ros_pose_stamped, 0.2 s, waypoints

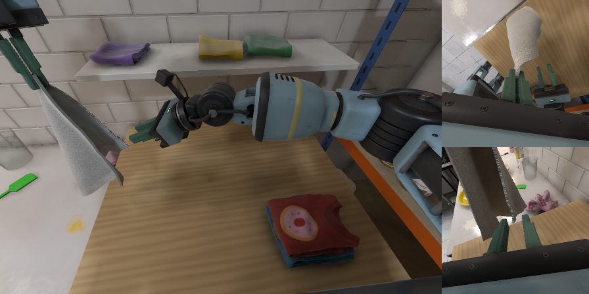R 513 150 1098, 17 88 -44, 98 -19 0, 25. L 489 269 1244, -18 -12 -98, 70 -72 -4, 3. Base. Head -6 45. Camera 152 -8 1393, 71 -7 -70, -10 -100 0
right_pose: {position: {x: 0.5129, y: 0.1497, z: 1.0976}, orientation: {x: -0.653, y: -0.540, z: -0.410, w: 0.337}}
right_gripper: {position: 0.0246}
left_pose: {position: {x: 0.4886, y: 0.2693, z: 1.2443}, orientation: {x: 0.921, y: 0.375, z: -0.106, w: 0.023}}
left_gripper: {position: 0.0028}
base: {forward: 0.0000, left: 0.0000, turn_left: 0.000}
head: {pan: -0.098, tilt: 0.780}

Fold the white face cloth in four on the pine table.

right_pose: {position: {x: 0.5129, y: 0.1492, z: 1.0975}, orientation: {x: -0.653, y: -0.540, z: -0.410, w: 0.337}}
left_pose: {position: {x: 0.4887, y: 0.2691, z: 1.2445}, orientation: {x: 0.921, y: 0.374, z: -0.106, w: 0.023}}
left_gripper: {position: 0.0013}
head: {pan: -0.099, tilt: 0.780}
